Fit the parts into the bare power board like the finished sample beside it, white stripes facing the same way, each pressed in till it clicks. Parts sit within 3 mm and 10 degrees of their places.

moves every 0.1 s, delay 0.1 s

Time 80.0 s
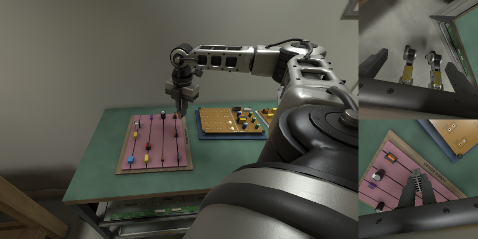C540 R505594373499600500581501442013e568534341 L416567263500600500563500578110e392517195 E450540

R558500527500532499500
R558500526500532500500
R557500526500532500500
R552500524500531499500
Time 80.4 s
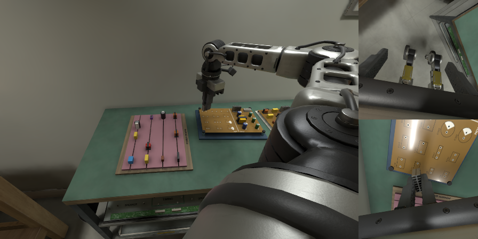C540 R531594385499600500544500410013e580534333 L416567263500600500563500578110e392517195 E450540

R545502521500529499500
R534509516501523500500
R524516511501516500500
R513518506500509499500
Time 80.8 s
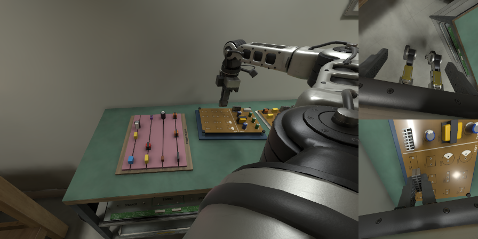C540 R549596393500600500506500400013e583533330 L416567263500600500563500578110e392517195 E450540

R505515503
R501509500
R500503500
hold
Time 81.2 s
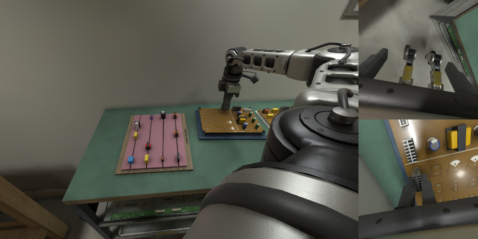C540 R551602394500600500501500400013e583534331 L416567263500600500563500578110e392517195 E450540

hold
R500501500
R500503500
R500504500
R500504499
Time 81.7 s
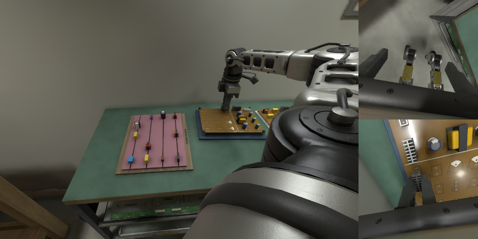C540 R551603394500600500501500400013e583534331 L416567263500600500563500578110e392517195 E450540

R500503499
hold
R500500500
hold
R500501500
R500509500
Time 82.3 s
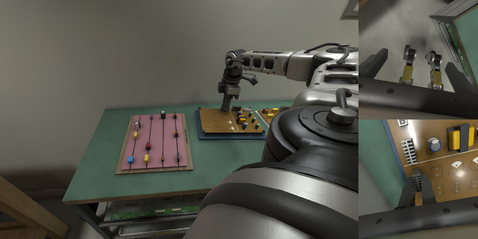C540 R551604394500600500501500400013e583534331 L416567263500600500563500578110e392517195 E450540

R500516500
R500519500
hold
R500509500
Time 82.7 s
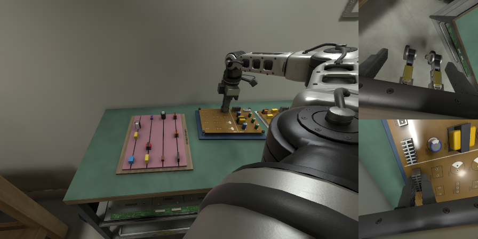C540 R551604395500600501501501400013e582534332 L416567263500600501563499578110e392517196 E450540

R500499500
R500497499
hold
hold
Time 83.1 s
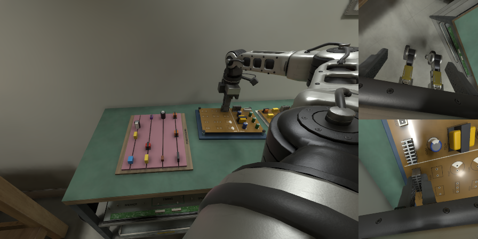C540 R551604394500600500501500400013e583533331 L416567263500600500563500578110e392517195 E450540

hold
R500497500500499500510
R500497500500500500506
R500497500
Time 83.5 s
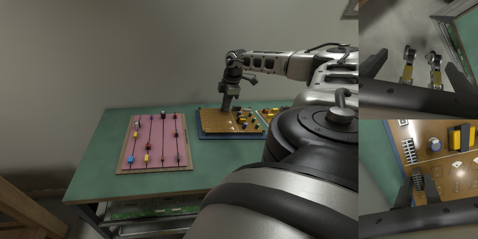C540 R551603394500600500501500400023e583534331 L416567263500600500563500578110e392517195 E450540

R500489500
R499481499500499500513
R494485495500496500500
R486495491500491500500
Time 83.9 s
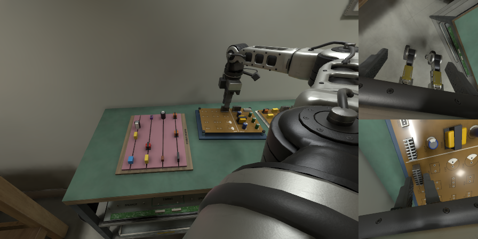C540 R551598394500600500502500400032e584533330 L416567263500600500563500578110e392517195 E450540

R475500485500483500500
R465500478500476500500
R456500472500473500500
R451500468499472500500
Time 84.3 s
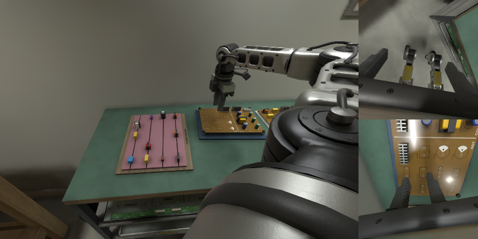C540 R538597386500600501530501405032e584533330 L416567263500600500563500578110e392517195 E450540

R448502467499471500500
R449503467500471500500
R449503468500471500500
R449503468499471500500
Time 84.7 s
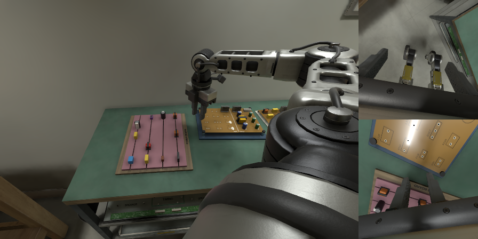C540 R516598371500600501568500427032e579534334 L416567263500600500563500578110e392517195 E450540

R449503468499471500500e471504519
R449504467500471500500e467503518
R449503467500472501500e463503517
R450503468499472501500
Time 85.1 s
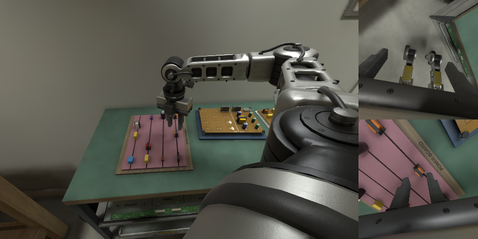C540 R494600357500600500593500463032e566536341 L416567263500600500563500578110e392517195 E450540

R455503472500473500500
R462503476500476500500
R474503483500483500500
R484503490500489501500
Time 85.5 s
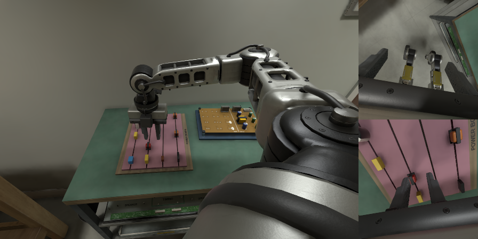C540 R475601345500600500600500501032e549538347 L416567263500600500563500578110e392517195 E450540

R493502495
R498501499
R500500500500500500500
hold
R500502500
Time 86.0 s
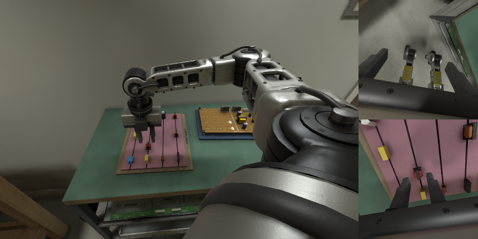C540 R473602343500600500600500508032e544539348 L416567263500600500563500578110e392517195 E450540

R500511500
R500520500
R500519500
R500512500
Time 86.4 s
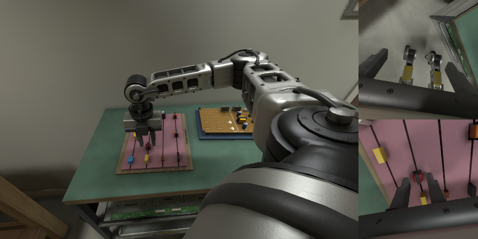C540 R473607343500600500600500508032e544540347 L416567263500600500563500578110e392517195 E450540

R500505500
hold
hold
R500500500500500500468
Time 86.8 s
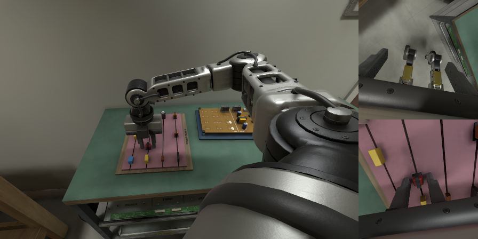C540 R473609343500600500600500508032e544542347 L416567263500600500563500578110e392517195 E450540

hold
hold
hold
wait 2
R500489500
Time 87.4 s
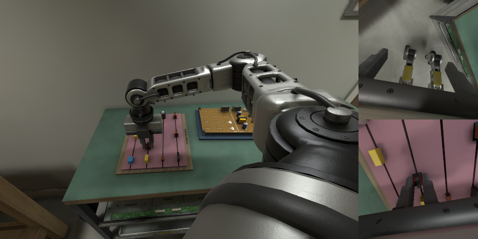C540 R473609343500600500600500508017e544542347 L416567263500600500563500578110e392517195 E450540

R501478501
R507473504500504500500
R515475508499509500500
R528481515499518500500
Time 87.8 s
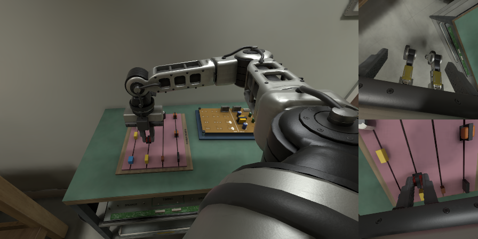C540 R475600344500600500600500504017e546539347 L416567263500600500563500578110e392517195 E450540

R540488521500527500500
R550494526500531499500
R556498529500532499500
R558500530500532500500
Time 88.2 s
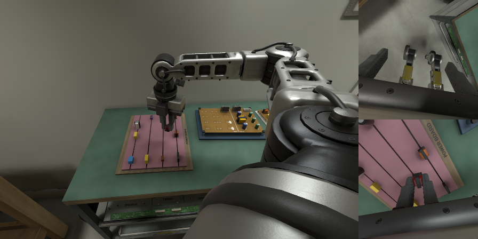C540 R493595354500600500593500464017e562536343 L416567263500600500563500578110e392517195 E450540

R558501530500532500500
R558500530500532499500
R557500530500532499500
R557500529500532500500e524497480
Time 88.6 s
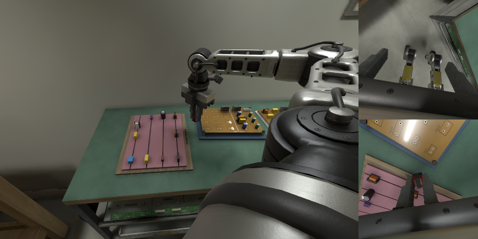C540 R519596368500600499565500424017e580534333 L416567263500600500563500578110e392517195 E450540

R557500529501532500500e520499482
R552500527501531500500e515500487
R545501523500529499500
R534509518500524499500
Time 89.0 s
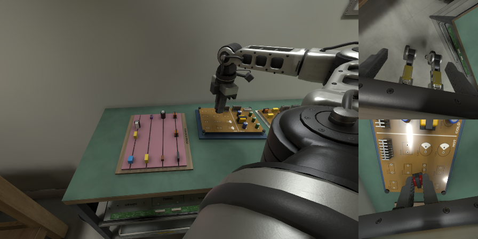C540 R542595380499600500522500402017e588532325 L416567263500600500563500578110e392517195 E450540

R523516512500517499500
R513518507501508500500
R505516503501502500500
R501509501
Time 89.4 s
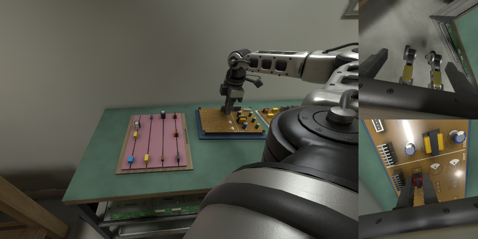C540 R551602385500600500501500400017e589532325 L416567263500600500563500578110e392517195 E450540

R500503500
hold
hold
R499501500
R499503500
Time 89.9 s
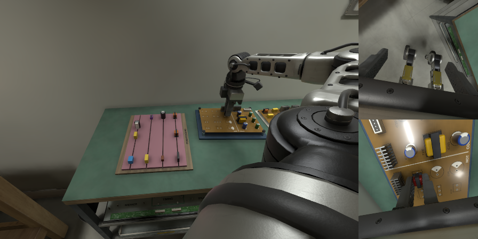C540 R551603385500600500501500400017e589532325 L416567263500600500563500578110e392517195 E450540

R500504500
R500504500
hold
R500501500
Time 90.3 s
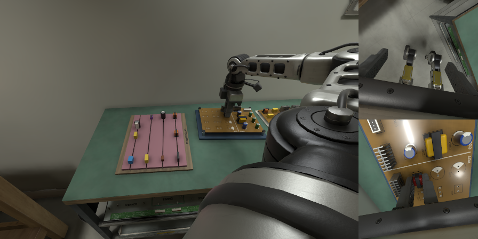C540 R551605385500600500501500400017e589532325 L416567263500600500563500578110e392517195 E450540

hold
hold
R500509500
R500517500
R500519500
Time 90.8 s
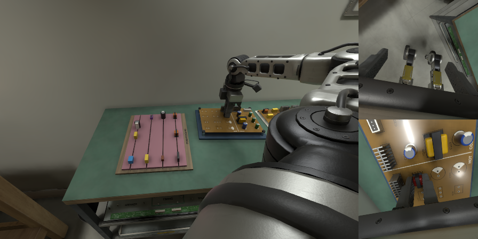C540 R551606385500600501501501400017e589532326 L416567263500600500563500578110e392517196 E450540

hold
R500509500
R500500500
R500497500
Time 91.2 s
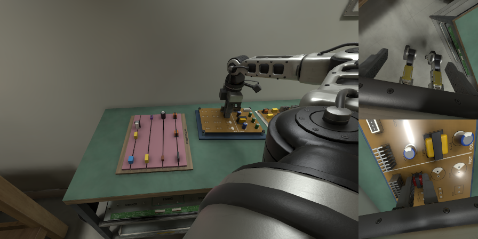C540 R551606385500600500501500400017e588532326 L416567263500600500563500578110e392517195 E450540

hold
hold
hold
R499497500500500500510
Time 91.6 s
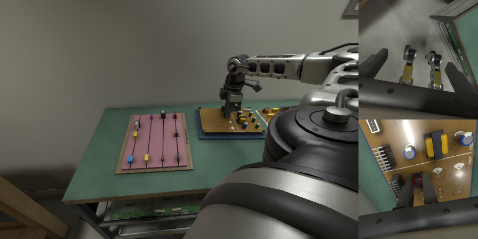C540 R551605385500600500501500400017e589532325 L416567263500600500563500578110e392517195 E450540

R499497500500500500506
hold
hold
R500499500
R500489499
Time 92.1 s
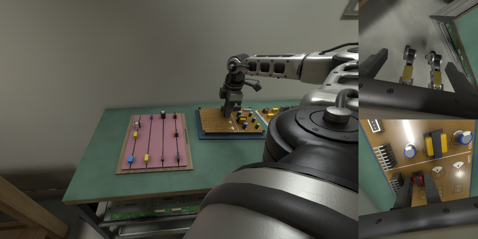C540 R551605385500600500501500400023e589532325 L416567263500600500563500578110e392517195 E450540

R499480500500499500513
R493482500500495500500
R484488500499489500500
R469495501499477500500
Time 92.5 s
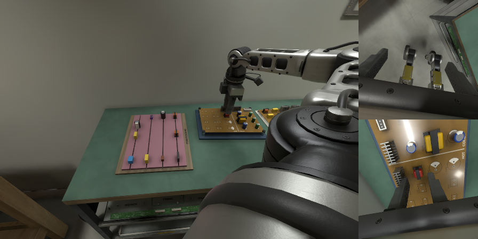C540 R550598385500600500504500400036e589532325 L416567263500600500563500578110e392517195 E450540

R456499502500467500500
R446500501500462500500
R441501501500461500500
R438503502500461500500e463505526
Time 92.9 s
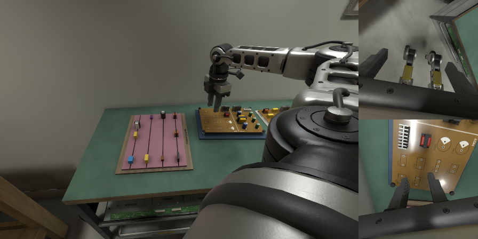C540 R532597385500600500547500412036e581533332 L416567263500600500563500578110e392517195 E450540

R438504502500460500500e459503525
R438504502500460500500e455503522
R439504502500461501500
R445505501500463501500
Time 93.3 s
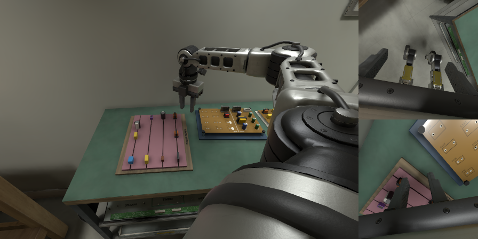C540 R505599386501600500589499455036e562536343 L416567263500600500563500578110e392517195 E450540

R454505501500467500500
R468505501501476500500
R480505501501485500500
R491503500500492501500
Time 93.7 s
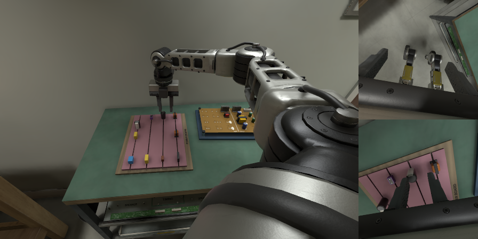C540 R485601386500600500600500501036e545538347 L416567263500600500563500578110e392517195 E450540

hold
hold
hold
hold
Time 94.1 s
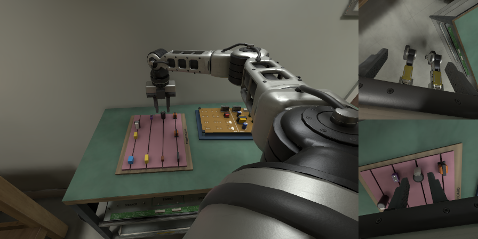C540 R482601386500600500600500508036e543538348 L416567263500600500563500578110e392517195 E450540

R500507501
R500513501
R500514500
R500510500
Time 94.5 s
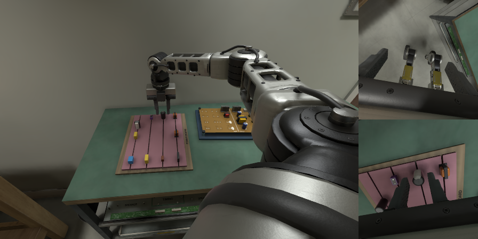C540 R482605386500600500600500508036e543539348 L416567263500600500563500578110e392517195 E450540

hold
hold
R500500500500500500464
hold
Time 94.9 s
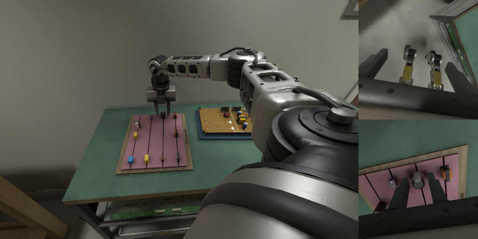C540 R482607386500600500600500508036e542540348 L416567263500600500563500578110e392517195 E450540

hold
hold
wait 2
R500489500
R501478499500501500500
